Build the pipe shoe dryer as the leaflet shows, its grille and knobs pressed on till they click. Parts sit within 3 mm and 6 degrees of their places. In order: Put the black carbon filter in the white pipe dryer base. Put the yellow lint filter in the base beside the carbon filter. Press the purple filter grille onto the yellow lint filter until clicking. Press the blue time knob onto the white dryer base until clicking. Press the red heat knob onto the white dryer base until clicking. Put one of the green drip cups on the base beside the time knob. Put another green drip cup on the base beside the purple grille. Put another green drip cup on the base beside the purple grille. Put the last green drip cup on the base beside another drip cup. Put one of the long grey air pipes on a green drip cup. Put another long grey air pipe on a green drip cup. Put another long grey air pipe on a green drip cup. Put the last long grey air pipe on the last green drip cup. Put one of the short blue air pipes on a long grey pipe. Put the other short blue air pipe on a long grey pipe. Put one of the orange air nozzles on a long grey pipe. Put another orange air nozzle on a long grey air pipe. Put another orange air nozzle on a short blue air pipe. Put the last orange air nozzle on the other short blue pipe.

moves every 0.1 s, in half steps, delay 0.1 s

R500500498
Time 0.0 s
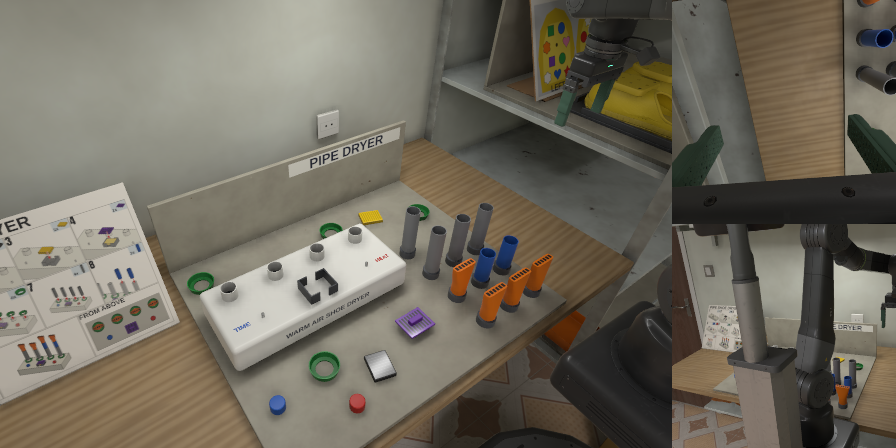C540 R628609467500600500415500447110e632517381

B500503500
B498512501
B497525502
B495538504
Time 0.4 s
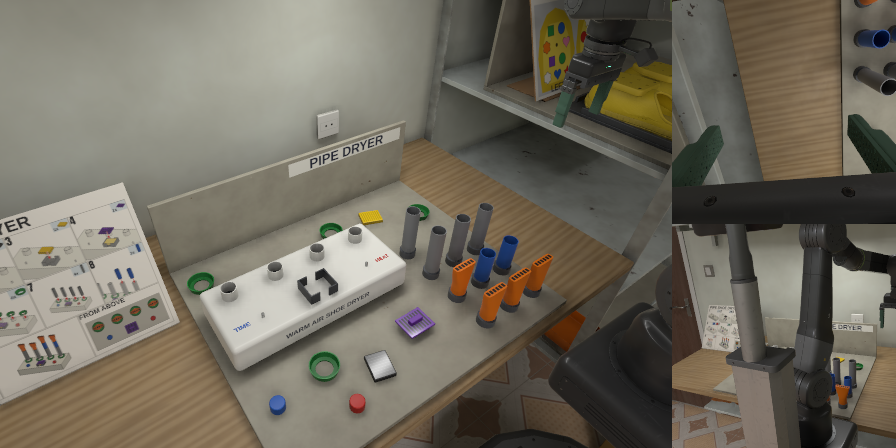C540 R624609465500600500415500447110e628517378

B494548505
B493555505
R501498498 B493560505
B492562506
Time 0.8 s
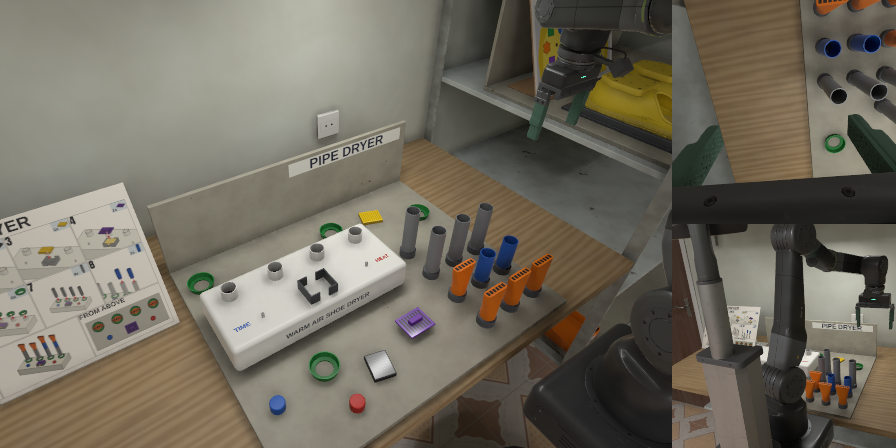C540 R603609449500600500416500446110e609517363

B492563506
B493561505
B493557505
B494549505
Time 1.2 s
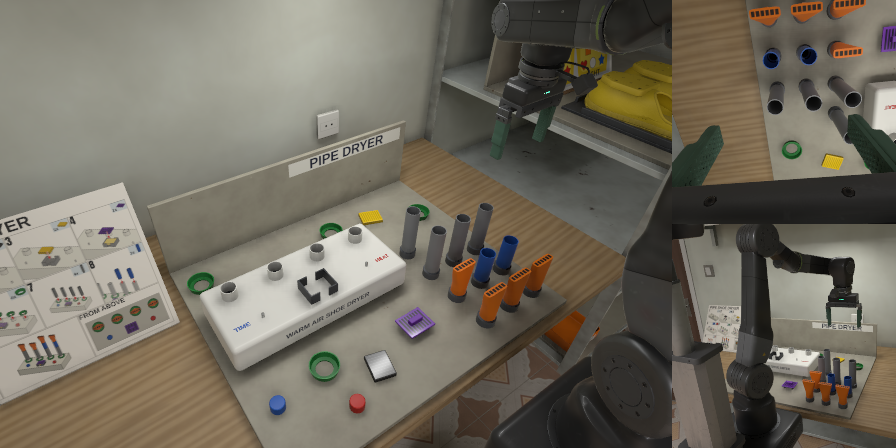C540 R583609433500600500417500445110e593517349

B495540504
B496529503
B498518501
hold
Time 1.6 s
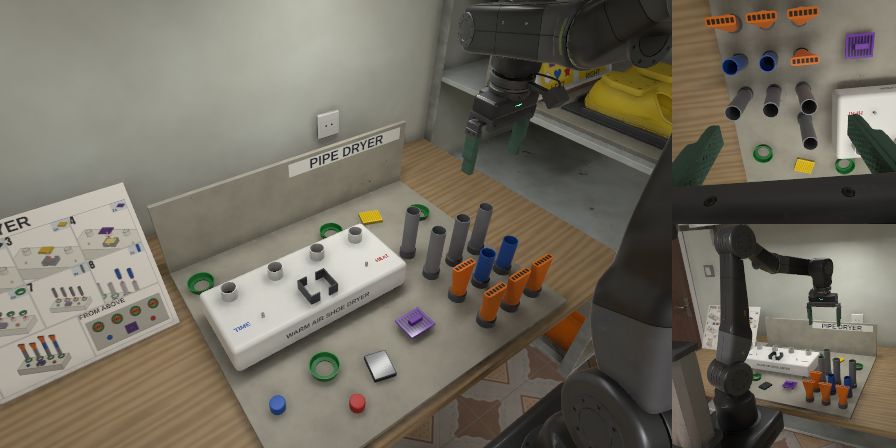C540 R569609421500600500417500444110e577517336

hold
hold
hold
hold
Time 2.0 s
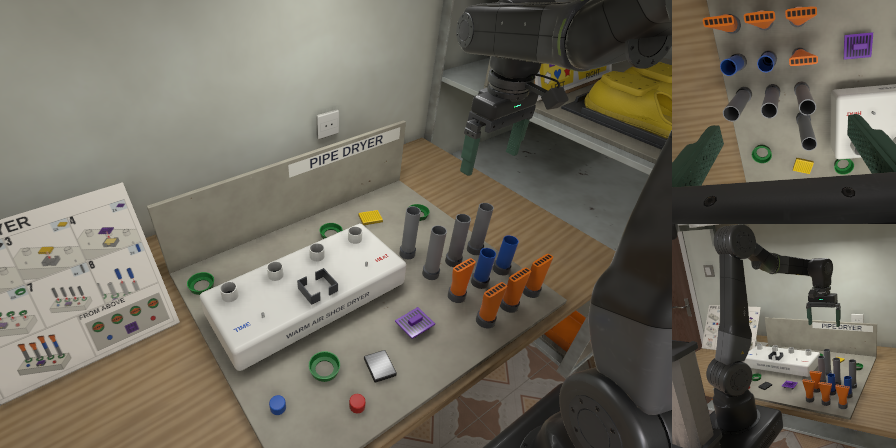C540 R569609422500600500417500444110e577517336

R488514484500500500460
R476532471500500500460
R463546456500500500460
R454558445
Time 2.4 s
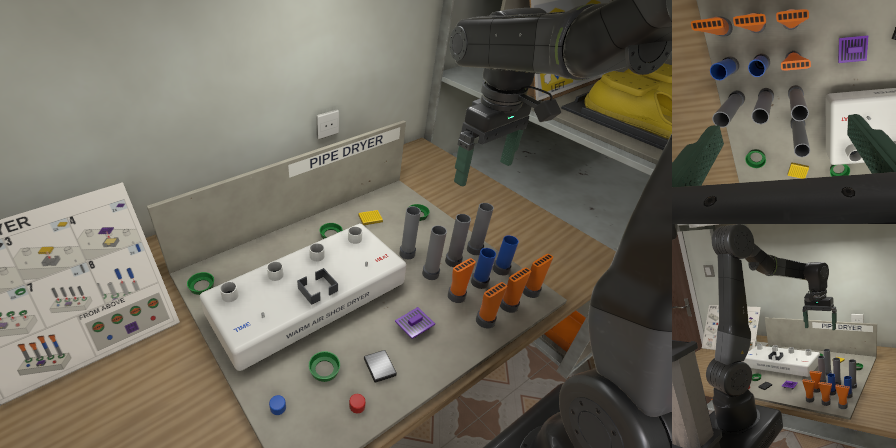C540 R564615417500600500417500444100e576517334

R451566440500502500464
R448568438500504500500
R446568439500508502500
R448568436500510502500
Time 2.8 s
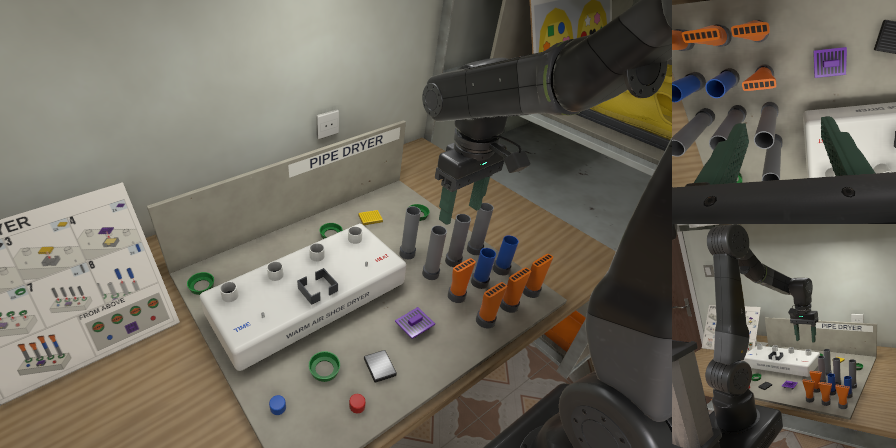C540 R553630404500600500416500446064e573517332

R448570436500510500500
R448570438500510500500
R449570440500510502500
R449570440500510502500
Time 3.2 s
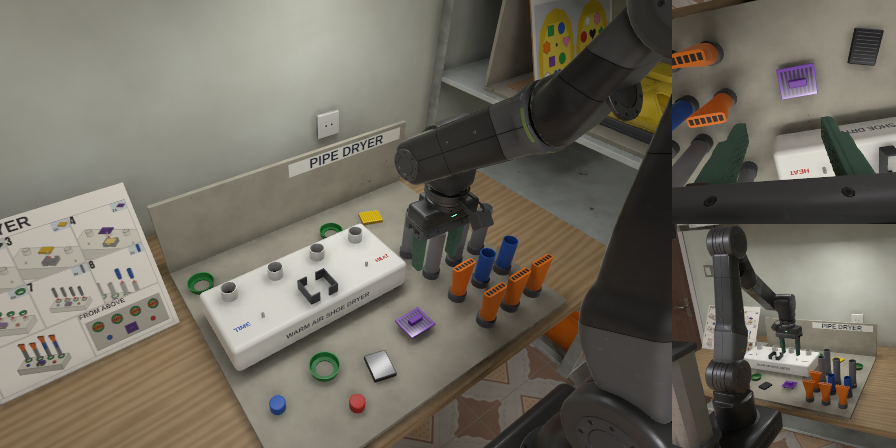C540 R541646390500600500412501453064e566518334

R450570438500510500500
R449570440498510500500
R449572440499510502500
R451572442500510502500
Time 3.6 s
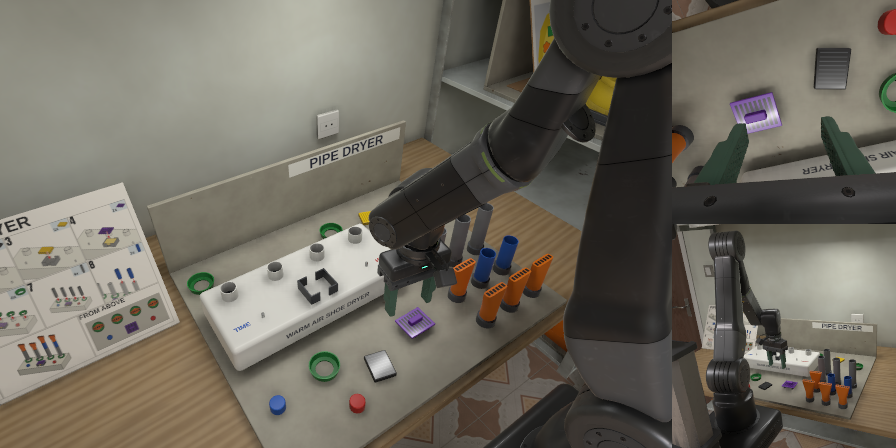C540 R530662377501600500408500460064e552522338

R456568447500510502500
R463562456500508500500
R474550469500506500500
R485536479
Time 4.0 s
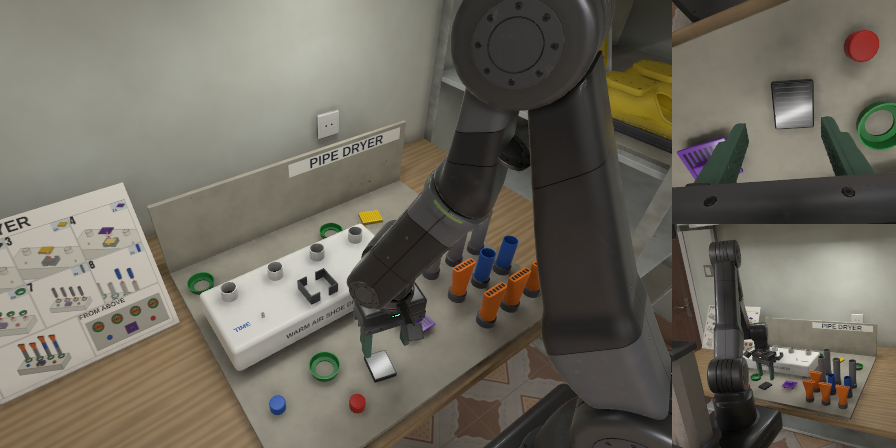C540 R522676368501600501406501466064e536530340

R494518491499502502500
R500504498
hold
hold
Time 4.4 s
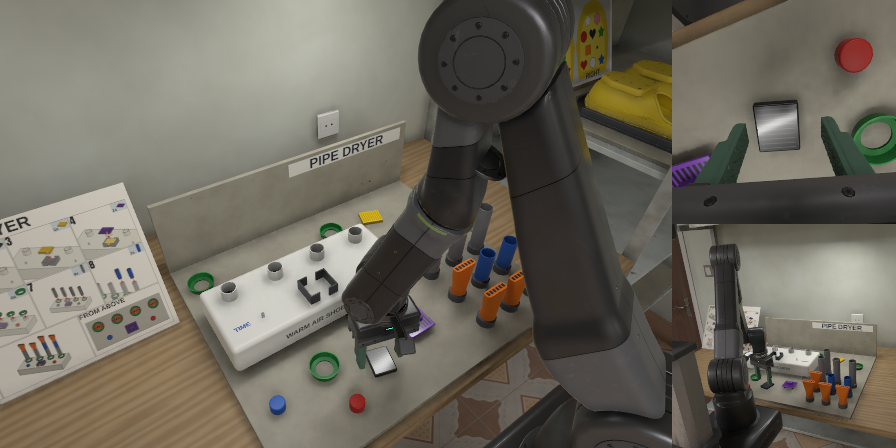C540 R521678367500600500406500467064e533531341

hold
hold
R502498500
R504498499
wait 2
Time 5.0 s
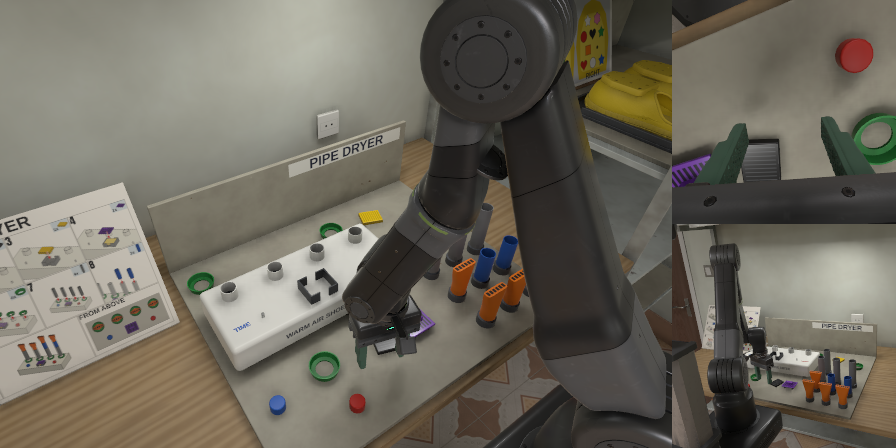C540 R521678367500600500406500467064e533531341

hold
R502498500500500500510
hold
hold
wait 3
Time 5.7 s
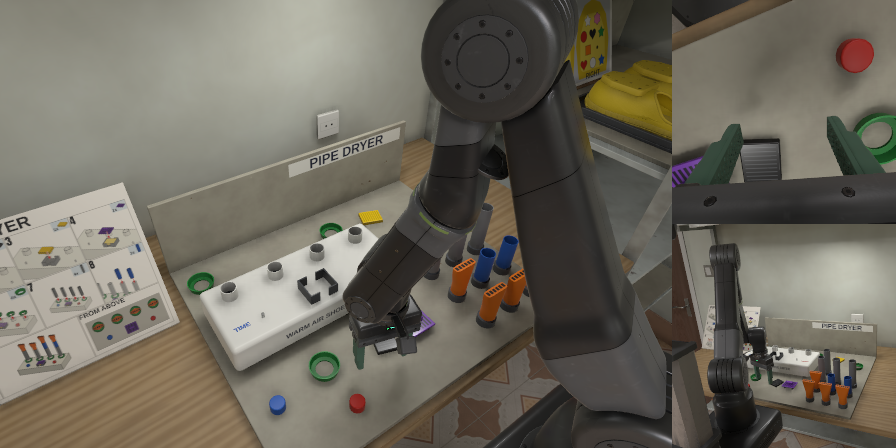C540 R521678367500600500406500467074e534531341

R500498502500492500500
R502496508500478500500
R505494513500468500500
R505494513500464500500
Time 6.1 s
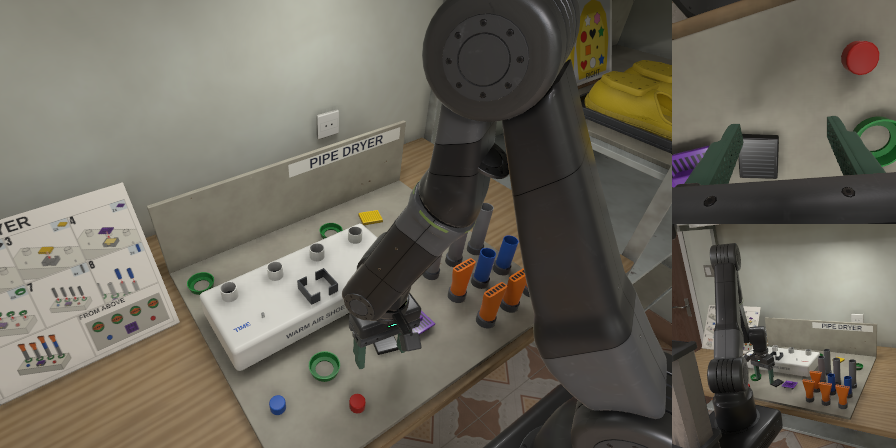C540 R521677368500600500411500454074e534531341

R503496514500464500500
R503496514500464500500
R503494514500464500500
R505494513500466502500
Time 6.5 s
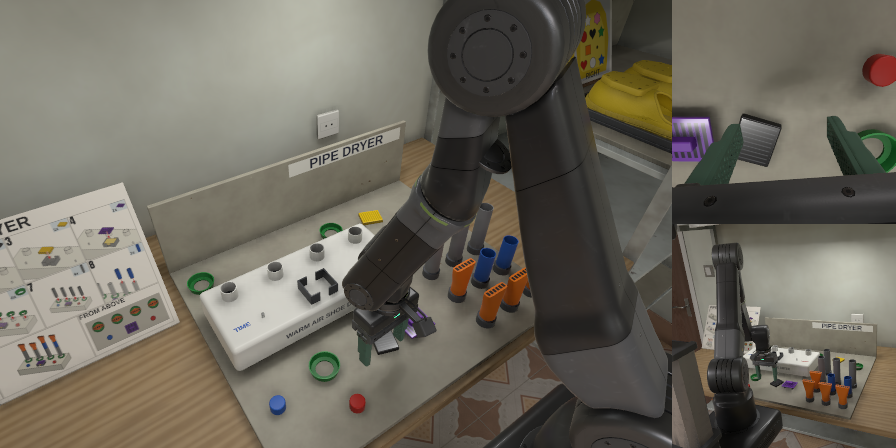C540 R522676371500600500427500431074e536531343

R505496513500466502500
R503498514500464500500
R503498514502464500500
R506498515502466500500
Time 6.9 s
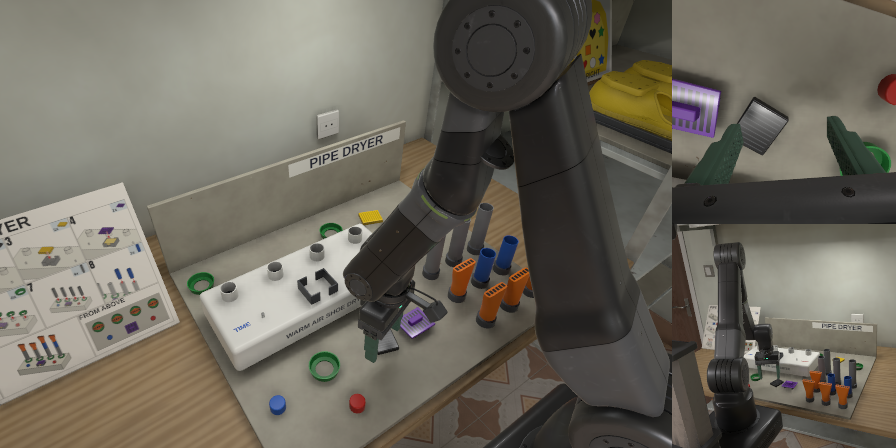C540 R522676374500600500448500414074e537531344

R505498513500466500500
R503500514500464500500
R503502514500464500500
R505502513500466500500
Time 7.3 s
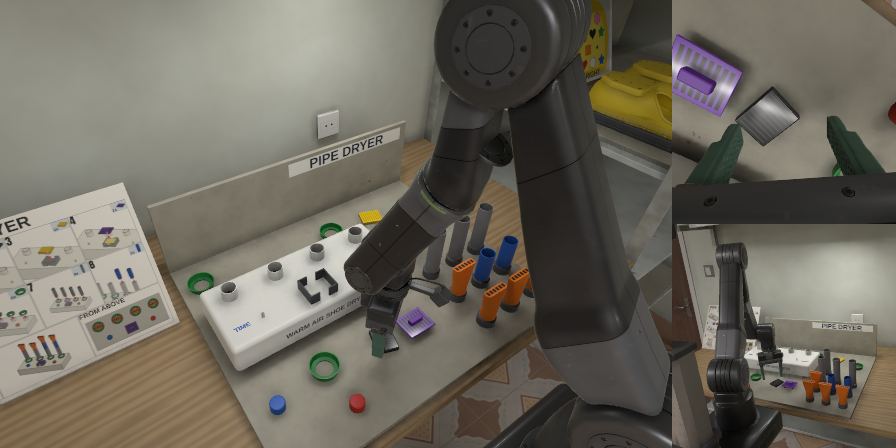C540 R523676377500600500470500405074e537531346

R505504511500466500500
R503508512500464500500
R502510510500464500500
R504510507500466500500
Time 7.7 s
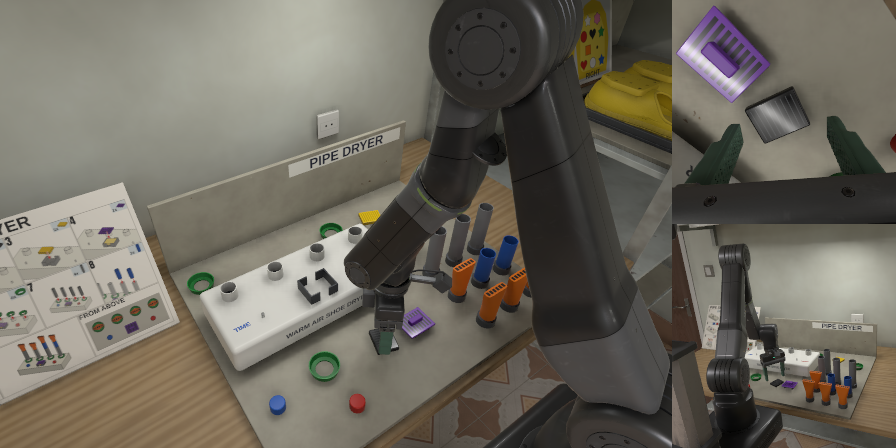C540 R524678380500600500500500400074e537533349

R503512503500466500500
R502514501500466500500
R502518501500470500500
R502524501502480501500
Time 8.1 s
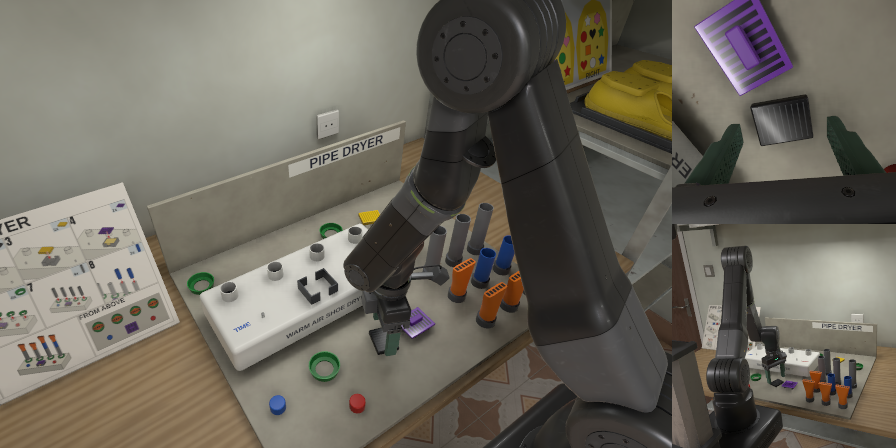C540 R524681381500600499525499403074e534535352

R502520500
R501510498500498500500
hold
hold
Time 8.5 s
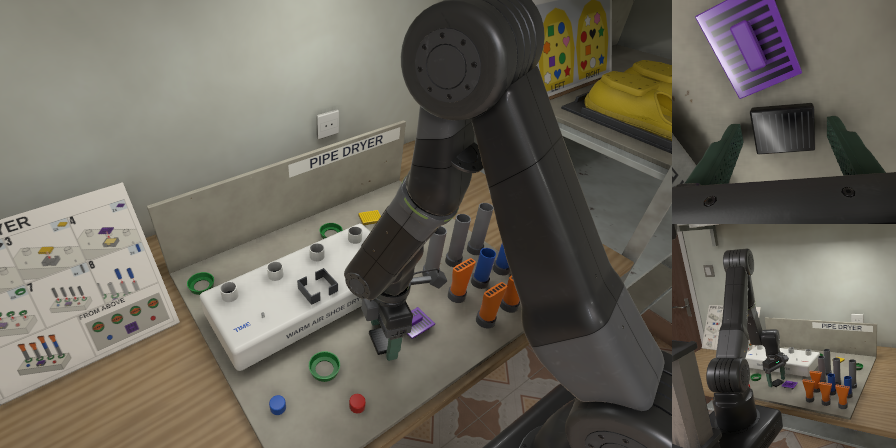C540 R524684381500600500529500404074e532537354

R502498500500500500475
hold
hold
hold
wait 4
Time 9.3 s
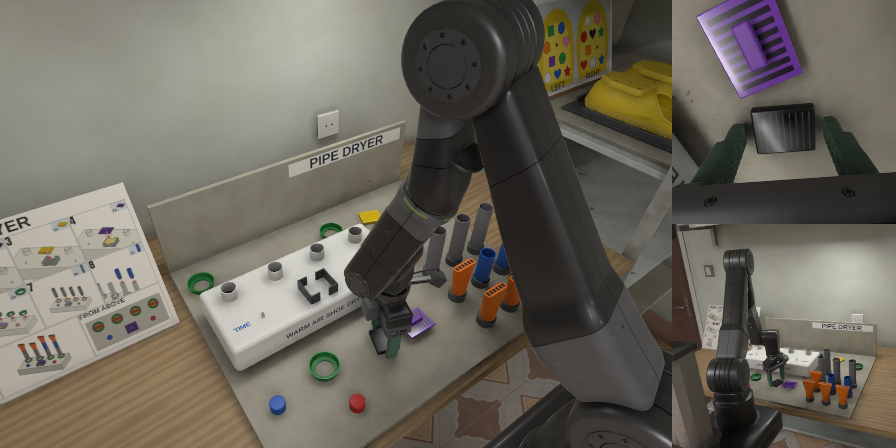C540 R524684381500600500529500404053e532537354

hold
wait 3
R501478498500510500500
R500458498500522500500
R498446500500530500500
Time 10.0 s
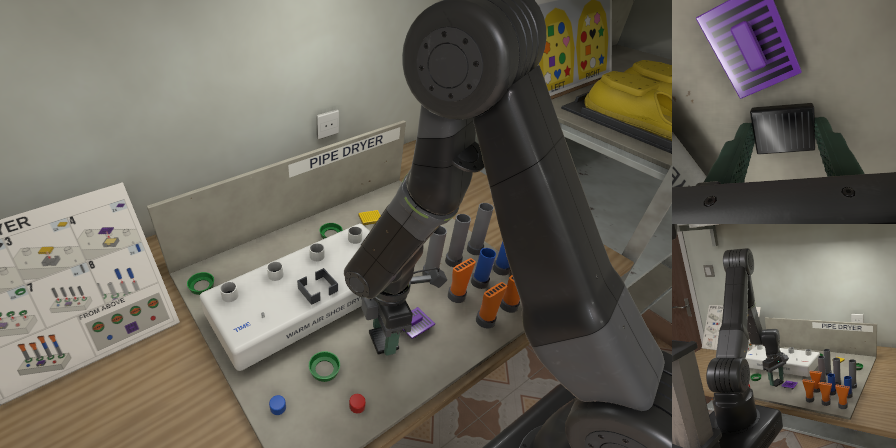C540 R524682381500600500526500403053e533536352

R493446504500532500500
R489446507500534500500
R483446508500536500500
R478448511500536500500
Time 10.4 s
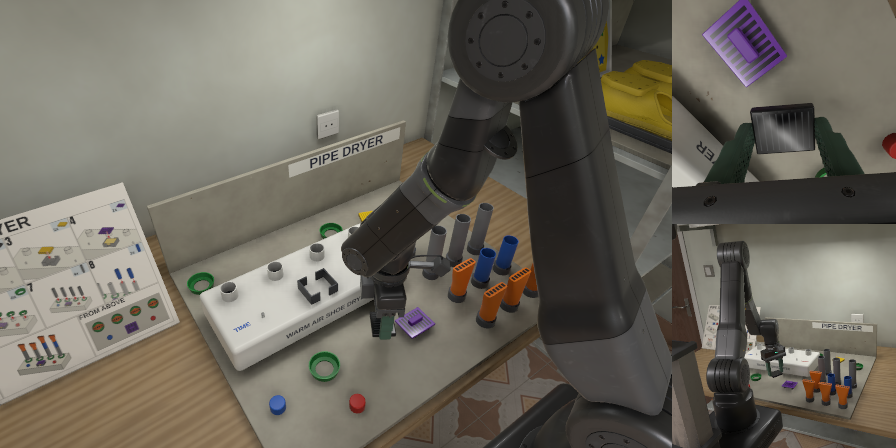C540 R522669382500600500498500400053e543528344

R475452514500534500500
R469458518500534500500
R463464519500536500500
R458470522500536500500
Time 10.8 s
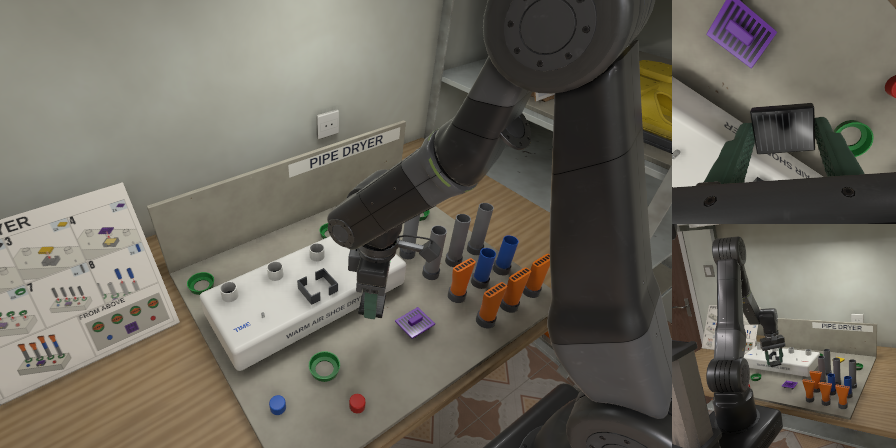C540 R515659386500600500472500404053e546525341

R456476523500534502500
R454482523500534502500
R455484525500536500500
R453488526500536500500
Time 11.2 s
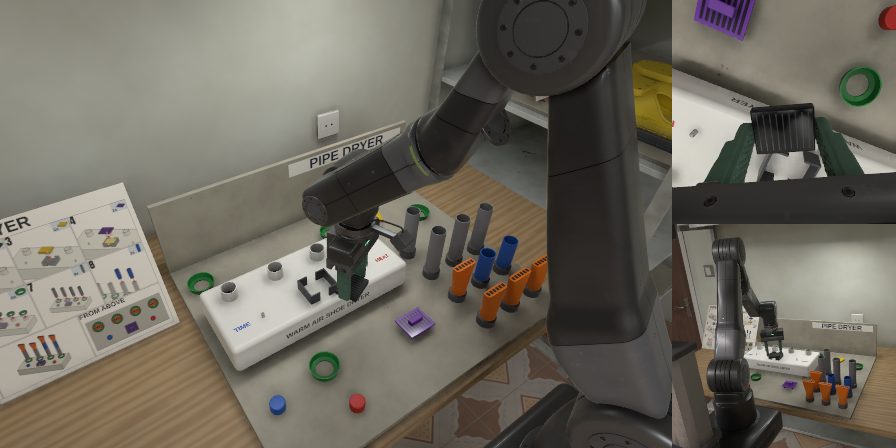C540 R505654391500600500447500415053e543527342

R453494526500534500500
R455502525500534502500
R458512522500534502500
R471522515500530500500
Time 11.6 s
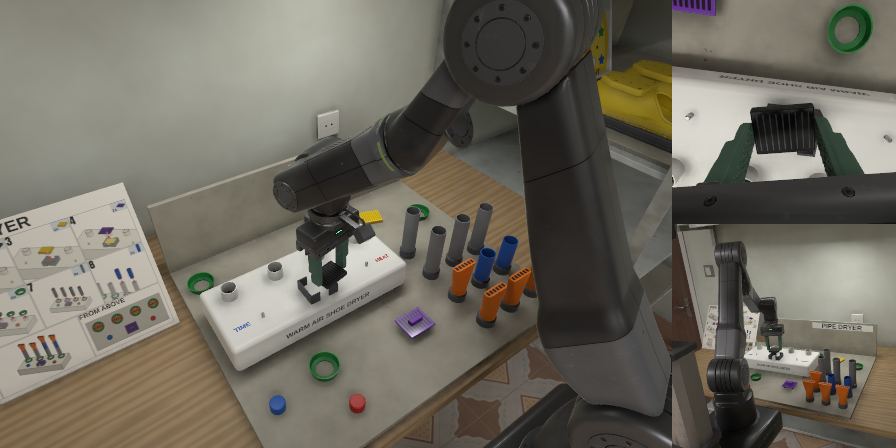C540 R496654396500600500429500430053e538530345

R485526508500522500500
R495518503500512502500
R500504500
hold
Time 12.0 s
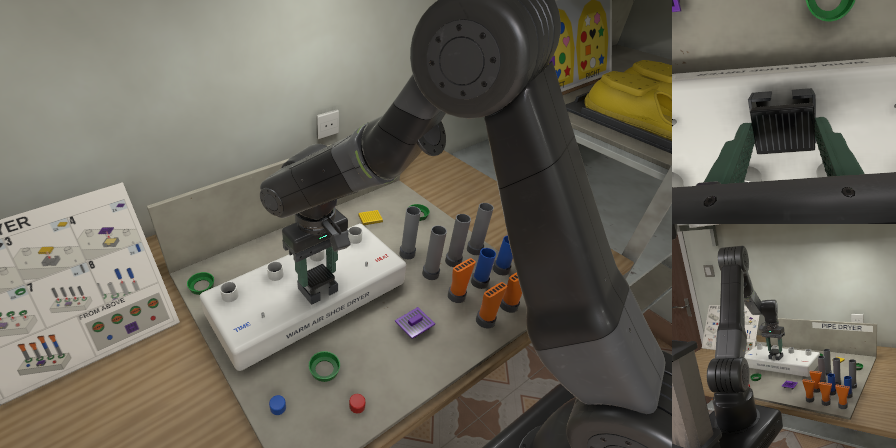C540 R491659399500600500418500443053e533534348

hold
R502500500
R502504500
R502508500500502498500
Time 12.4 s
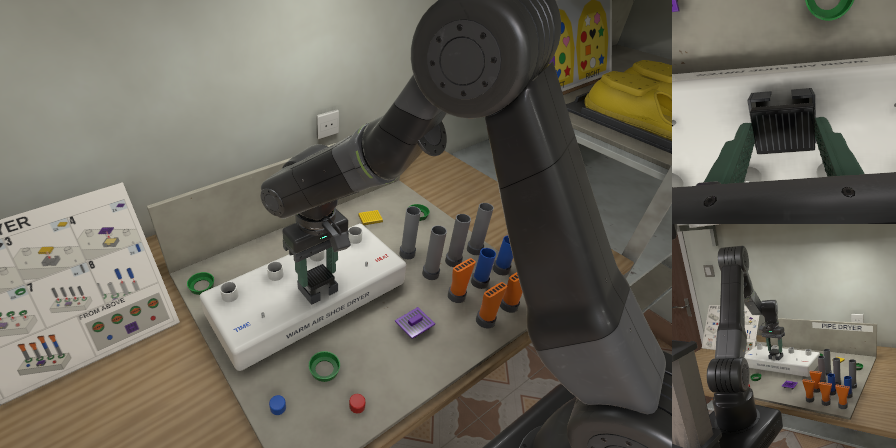C540 R492659399500600500418500443053e533534348

R501510498
R501510498
R502508500
R502504500
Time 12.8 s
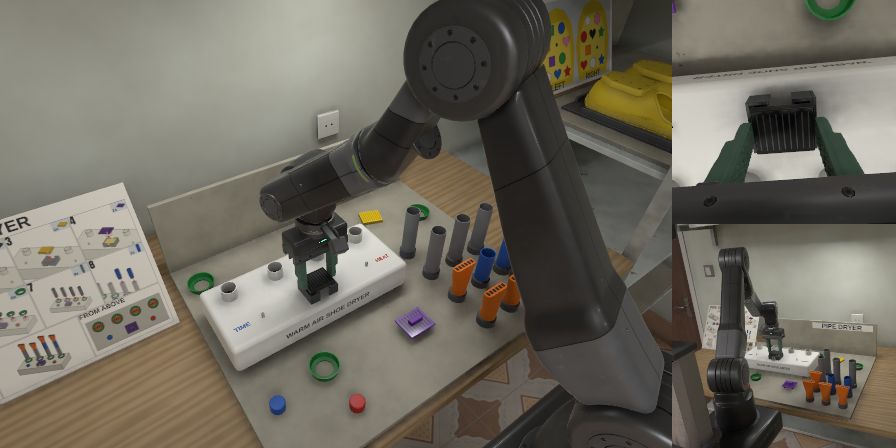C540 R492661399501600499417500444053e532536349

R502502500
hold
R502500500500500500514
hold
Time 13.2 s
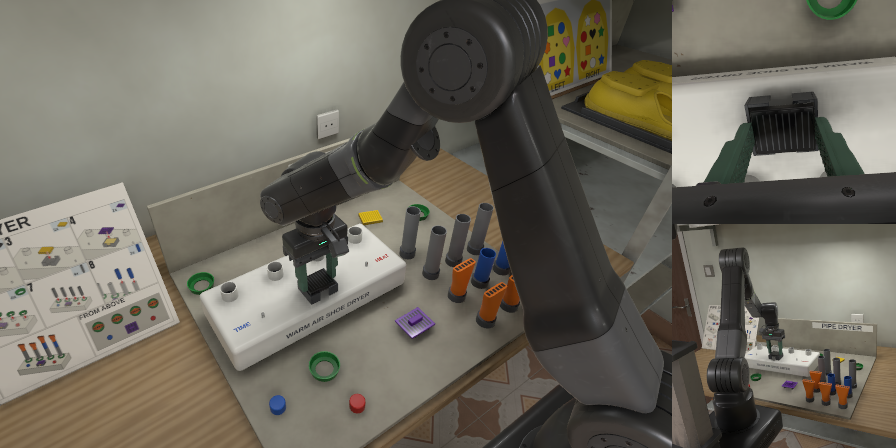C540 R492662399501600499417500444053e531536350

hold
hold
hold
hold
hold
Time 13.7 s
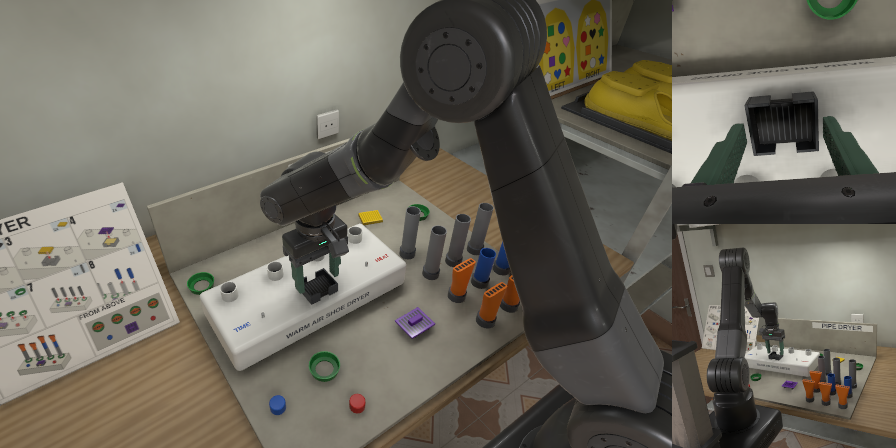C540 R492662399501600499417500444067e531536350

hold
R502478501502500501507
R506458509502502501500
R516454531500506500500
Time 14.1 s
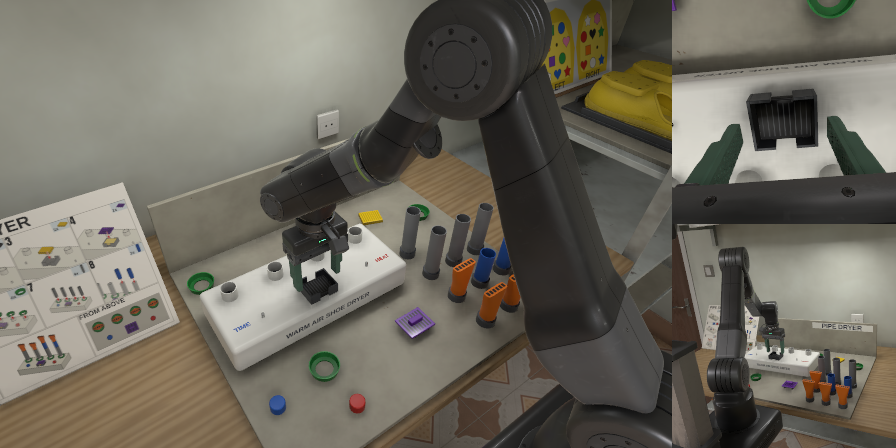C540 R492658400500600501417500444074e534534348

R526464557498508500500
R534480580500510500500
R540494591500510500500
R542504597500510500500
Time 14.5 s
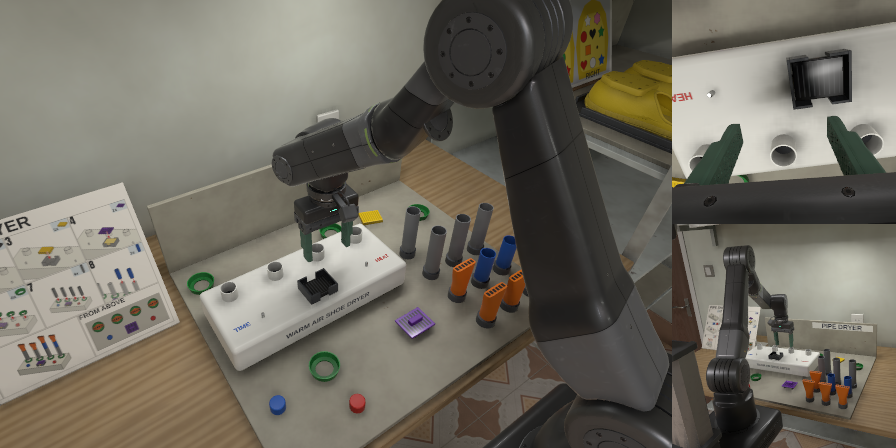C540 R498653416500600500413500450074e538535356

R542510597500510500500
R539516595502512500500
R539520595502512500500
R539522595502510500500
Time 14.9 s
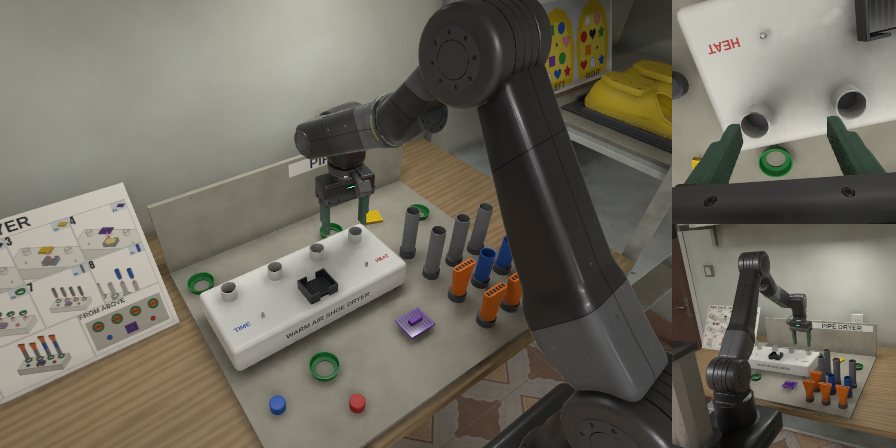C540 R507656437500600500409500458074e539543369

R541524595500510500500
R539526593500510500500
R538530592502510500500
R538536590502512500500
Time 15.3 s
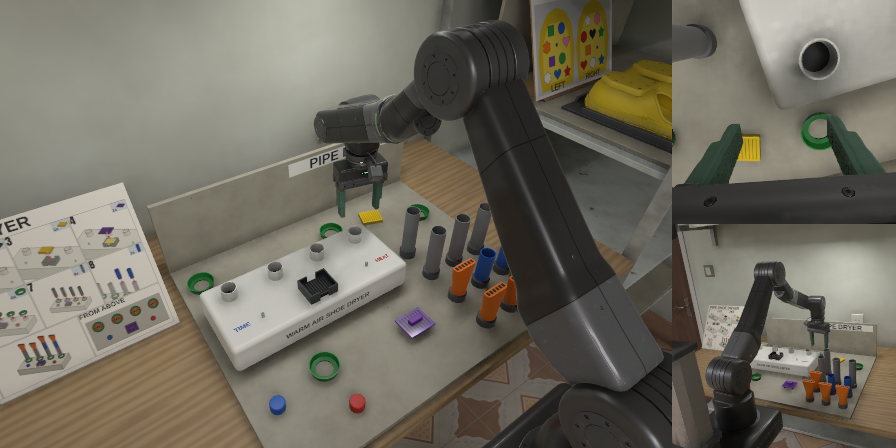C540 R515663458500600499407500465074e541555384

R535542584502512501500
R529546571502510501500
R523548554502508500500
R514544534500506500500
